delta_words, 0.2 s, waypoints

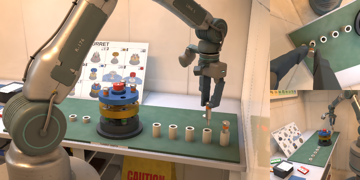R 239 400 985, 1 100 1, -55 0 84, 24. Base. Camera 556, 0 34 94, 100 1 0

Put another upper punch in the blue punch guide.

R left 11 up 44 away 1 ccw 8 close 9 B500500500
